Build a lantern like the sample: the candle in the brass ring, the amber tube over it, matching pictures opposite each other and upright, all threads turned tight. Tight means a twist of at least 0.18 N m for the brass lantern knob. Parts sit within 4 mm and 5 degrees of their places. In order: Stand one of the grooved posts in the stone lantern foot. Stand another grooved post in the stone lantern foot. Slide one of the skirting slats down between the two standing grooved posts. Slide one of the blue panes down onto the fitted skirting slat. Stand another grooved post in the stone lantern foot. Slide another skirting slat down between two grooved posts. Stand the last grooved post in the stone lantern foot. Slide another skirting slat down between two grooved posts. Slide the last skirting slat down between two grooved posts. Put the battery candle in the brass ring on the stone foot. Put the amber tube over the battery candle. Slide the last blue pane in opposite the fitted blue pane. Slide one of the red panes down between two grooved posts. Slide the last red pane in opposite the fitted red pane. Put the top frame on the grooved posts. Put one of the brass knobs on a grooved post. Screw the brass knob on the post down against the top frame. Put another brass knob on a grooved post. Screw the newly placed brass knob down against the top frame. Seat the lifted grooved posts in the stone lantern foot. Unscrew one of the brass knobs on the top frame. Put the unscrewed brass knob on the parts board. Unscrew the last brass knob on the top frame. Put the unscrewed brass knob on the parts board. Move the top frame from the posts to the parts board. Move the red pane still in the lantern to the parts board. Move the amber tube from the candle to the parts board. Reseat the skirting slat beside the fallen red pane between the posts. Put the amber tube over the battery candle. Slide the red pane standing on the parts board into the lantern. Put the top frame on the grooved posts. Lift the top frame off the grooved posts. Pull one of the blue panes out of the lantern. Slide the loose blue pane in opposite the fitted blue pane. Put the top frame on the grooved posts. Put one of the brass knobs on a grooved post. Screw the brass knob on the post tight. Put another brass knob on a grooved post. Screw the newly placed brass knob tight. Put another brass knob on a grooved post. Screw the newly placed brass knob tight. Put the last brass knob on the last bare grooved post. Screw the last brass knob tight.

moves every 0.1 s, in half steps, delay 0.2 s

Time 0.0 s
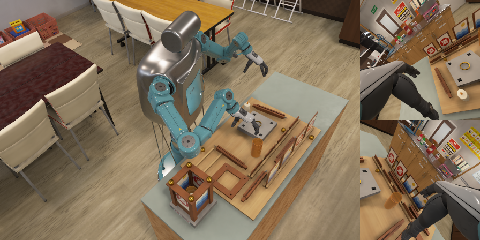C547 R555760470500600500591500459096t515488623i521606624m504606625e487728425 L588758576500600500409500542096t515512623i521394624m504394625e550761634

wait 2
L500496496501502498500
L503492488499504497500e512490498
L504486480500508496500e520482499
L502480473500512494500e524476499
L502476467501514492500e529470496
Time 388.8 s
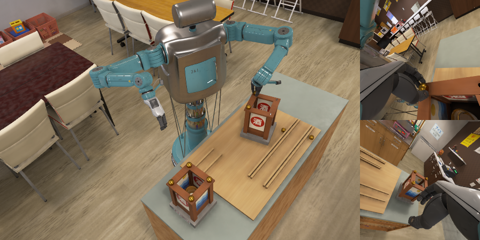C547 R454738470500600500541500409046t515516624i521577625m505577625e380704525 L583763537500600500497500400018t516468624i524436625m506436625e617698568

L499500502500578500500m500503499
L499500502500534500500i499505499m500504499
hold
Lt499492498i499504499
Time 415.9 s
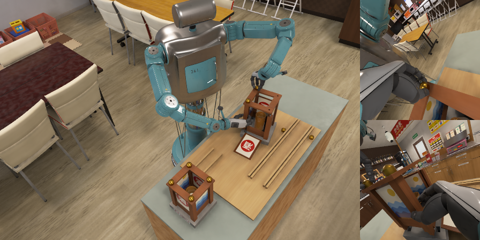C547 R567787515553534578582501443019t516529624i521562625m504563625e461733493 L584756539498600498534498406014t519466624i529437626m506438625e621693576

R500500500500498500500 L500500500498498499500
R503500499 L502500501498496499500
R504498500498496499500 L501500503498496499500
R503498499498494499500 L501498503498496499500
R503498499 L499498502498496499500
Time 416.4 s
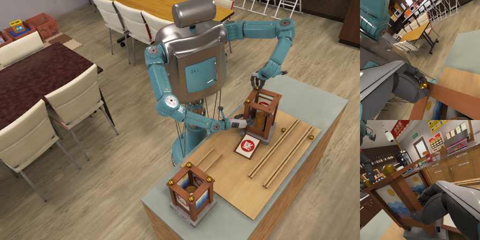C547 R567787515552534578583501444019t516529624i521562625m504563625e462732493 L584756540498600497536498407014t519466624i529437626m506438625e622693576

R503500499 L500498500
R503500499500498500500 L500498500498498499500
R503500499500496500500 L500498500498498499500
R503498499500496500500 L500498500498496499500
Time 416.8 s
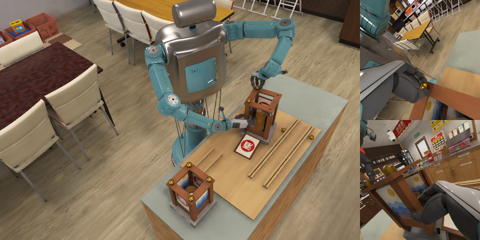C547 R567787514550535579584501446019t516529624i521562625m504563625e464731493 L584756540498600497538498407014t519466624i529437626m506438625e622693577

R503498499
R503500499500498500500
R503500499500496500500 L500498500500498500500
hold
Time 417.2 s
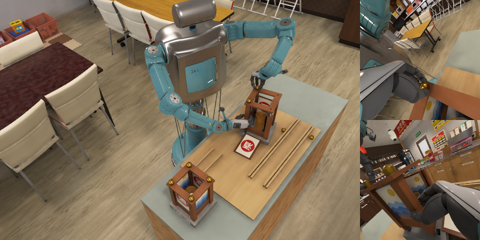C547 R568787514549535580585501448019t516529624i521562625m504563625e466730493 L584756540498600497539498408014t519466624i529437626m506438625e622693578

hold
hold
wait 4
R497496501 L500496500
R497492503 L499492502
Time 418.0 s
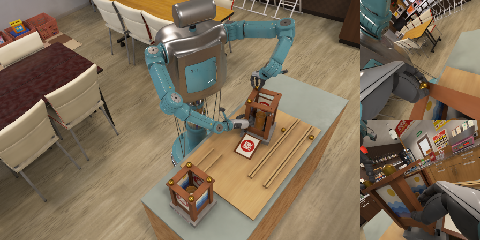C547 R568787514548535581586501449019t516529624i521562625m504563625e467730494 L584756540498600497540498408014t519466624i529437626m506438625e622693578

R497490501 L499488502
R499488502500500500500 L500488500e497486501
R500488500 L500488500
R498486499 L498486499
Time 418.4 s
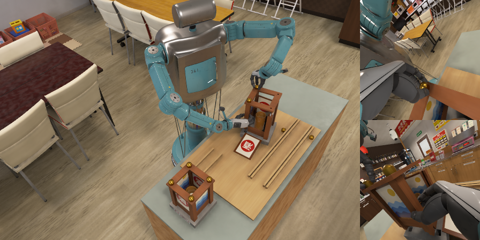C547 R568786514548535581586501449019t516529624i521562625m504563625e466729493 L584755540498600497540498408014t519466624i529437626m506438625e622693578

R500488500 L500486500
R500488500 L500488500
R498492499 L499494497
R496496494 L496498494
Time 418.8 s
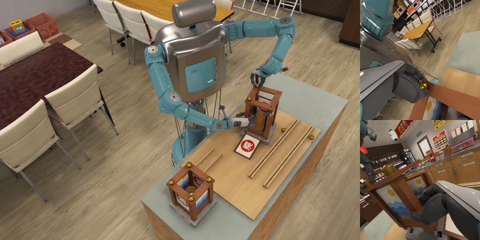C547 R568783514548535581586501448019t516529624i521562625m504563625e466727492 L584752540498600497540498408014t519466624i529437626m506438625e622691578

R496498494 L495498491
R496498494 L495498491498498499500
R496500494 L496500494
R496500494500498500500 L496500494
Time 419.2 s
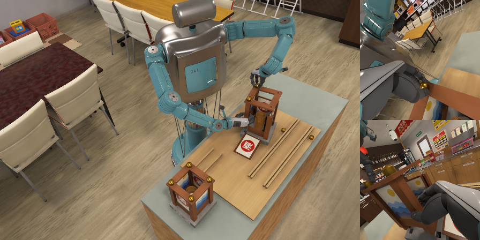C547 R567782513548535581586501448019t515529624i521562625m504563625e465726492 L584751539498600497540498408014t519466624i529437626m506438625e622690577

R496498494 L497500492
R497498492 L497498492
R498500493500498500500 L496498494498498499500
R500500496500496500500 L496498494
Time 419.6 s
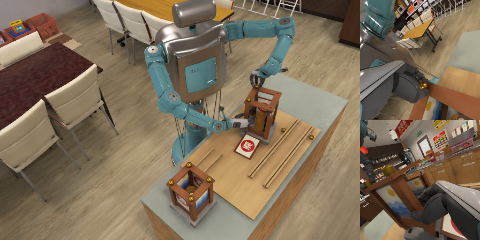C547 R566782511548535581586501449019t515529624i521562625m504563625e465726492 L583752538498600497541498409014t519466624i529437626m506438625e621691576

R500498494 L498500495499496497500
R500498494500496500500e502504501 L498500493
R500500494e499508502 L498500493498496499500
R500500494500496500500t504521493m500495498e504506501 L498498495
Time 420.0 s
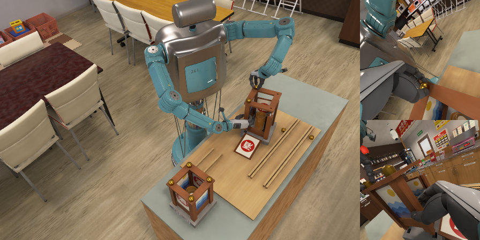C547 R566782510546535582587501450019t515529624i521562625m504563625e466725492 L582752536499600497542498410014t519466624i529437626m506438625e620691575

Re504500501 L499498497
hold
hold
hold
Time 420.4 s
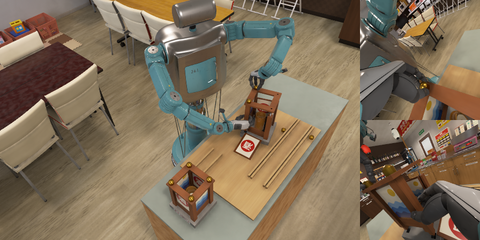C547 R566782509544535582588501452019t516529624i521562625m504563625e467726492 L582751535498600496544497410014t519466624i529436626m506438625e620691575

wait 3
R500504500 L500502500
R500508500 L500506500501498498500
R502510501 L500510500
R500510500 L501508498
R500510500501500498500 L501508498
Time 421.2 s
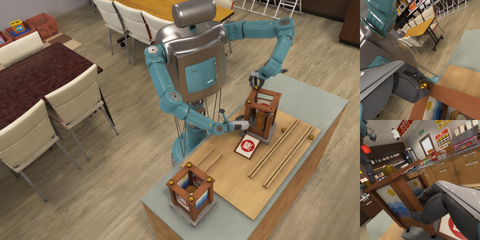C547 R566783509544535583588501452019t516529624i521562625m504563625e467727493 L582752535499600497544498410014t519466624i529436626m506438625e620691574

R499508502 L500508500
R501504503 L499504502
R503502503 L501500503
R504500506 L502500505
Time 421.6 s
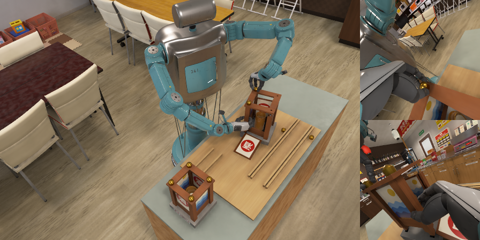C547 R567785509545534583588500452019t516529624i521562625m504563625e467729493 L582754535499600497544498410014t519466624i529436626m506438625e620692574

R502500505 L502500505
R502500505 L503500503
R502500505 L503498503
R502500505 L502498505
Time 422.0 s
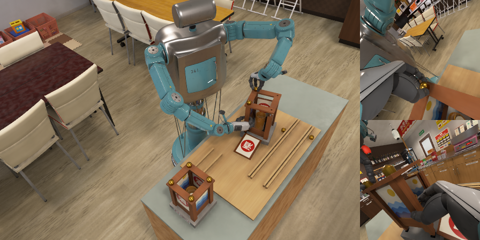C547 R567785510545534583588500452019t516529624i521562625m504564625e468729494 L582755536499600497544498410014t519466624i529436626m506438625e621692575

R502500505 L503502503
hold
R498502499 L499502497
R498502499 L497502497
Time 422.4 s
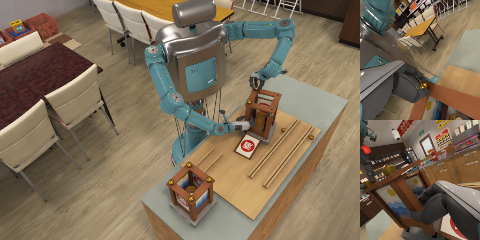C547 R568786510545534582588500452019t516529624i521562625m504564625e468730494 L583755537499600497544498410014t519466624i529436626m506438625e621693575

R498502499 L497504497
R500502500 L499504497
R500504500 L500504500
R499504502 L500504500
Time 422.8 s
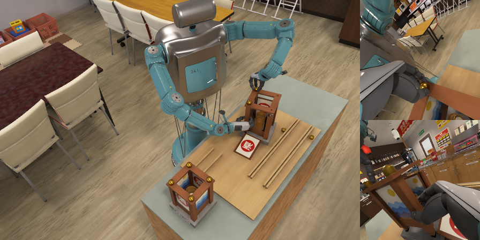C547 R567786510545534582588500452019t516529624i521562625m504564625e468730494 L583756537499600497544498410014t519466624i529436626m506438625e621693575

R499504502 L500504500e498494499
hold
hold
L500500500
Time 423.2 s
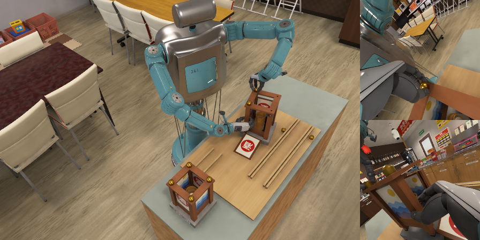C547 R567787510545534582588500452019t516529624i521562625m504564625e469731494 L583757537499600497544498410014t519466624i529436626m506438625e621693575

hold
hold
hold
Lt502467484m499518491
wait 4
L499496497
R499496502
R499496502502498501500 L498496499501500498500
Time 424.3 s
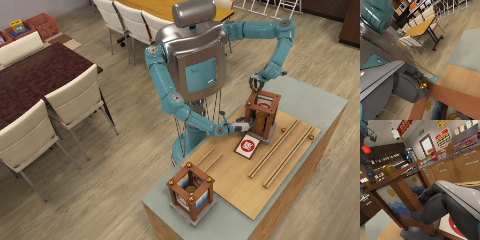C547 R567787510545534583588500452019t516529624i521562625m504564625e469731494 L583757537499600497544498410013t519465624i529436626m505438625e621693575

R501498503
R501502503 L500502500
hold
R500504500 L501504498
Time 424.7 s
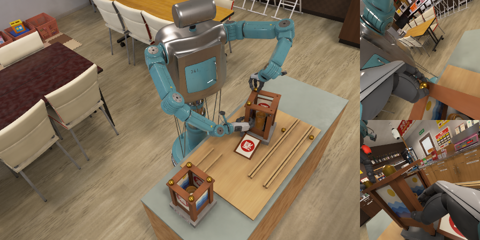C547 R567787510544534583588501453019t516529624i521562625m504564625e469730494 L582756537499600498544498410013t519465624i529436626m505438625e620692574

hold
hold
hold
hold
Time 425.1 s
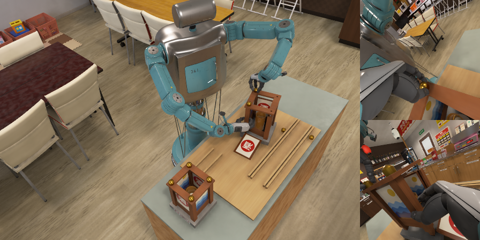C547 R567788510544534583588501453019t516529624i521562625m504564625e469731495 L582757536499600498544499410013t519465624i529436626m505438625e620693574

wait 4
R501498503500502500500 L500500500
R501500503
R499502502 L500502500
R499502502 L500504500
R499502502
R499502502 L500502500
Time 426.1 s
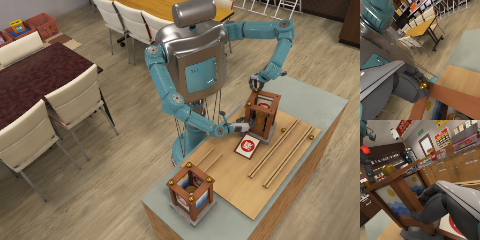C547 R568788510545534583588501452019t516529624i521562625m504564625e469731495 L583757536499600498544498410013t519465624i529436626m505438625e620693574

R499502502 L500502500498500499500
L500502500
hold
hold
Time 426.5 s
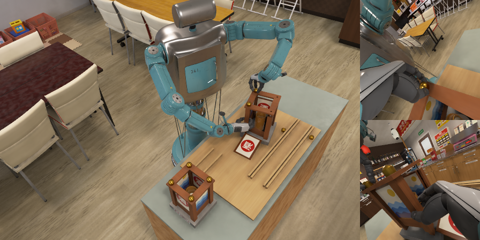C547 R567789510545534583588501452019t516529624i521562625m504564625e469732495 L583758537499600498544498410013t519465624i529436626m505438625e620693574

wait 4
R502500501 L501500498
hold
R500502500t503521493i499486495m500495499 L501502498500500500500
R500504500 L499504497
R500506500 L499506497
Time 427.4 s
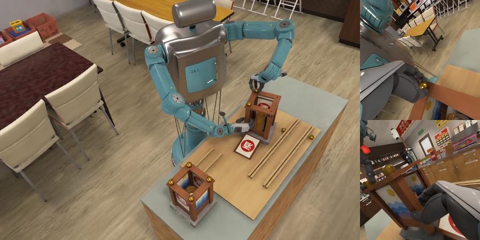C547 R568789510545534583588501452019t516529624i521562625m504564625e469732495 L583758536499600498544498410013t519465624i529436626m505438625e620693574

R500506500 L500506500
R499504502 L500504500
R499504502 L500504500
hold
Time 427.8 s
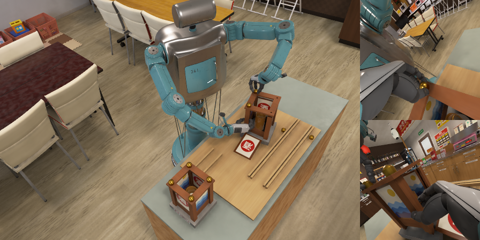C547 R568790510545534583588501452019t515529624i521562625m504564626e469733495 L583759536499600498544499410013t519465624i529436626m505438625e620694574

R502500501
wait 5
R499502502 L500502500
R499506502 L500506500498500499500
R499510502 L499510502
